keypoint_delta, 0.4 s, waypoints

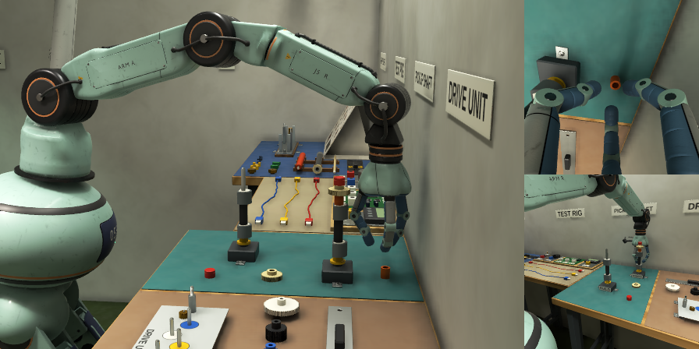R 220 358 1120, -1 100 0, 89 0 -45, 30, tips 0 -23 147, 20 11 147, -20 11 147. Base. Camera 1230, 0 20 98, 100 0 0

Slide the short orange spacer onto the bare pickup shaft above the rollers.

R505529491498500501506499497t500500500i500500499m500500499 B500500500
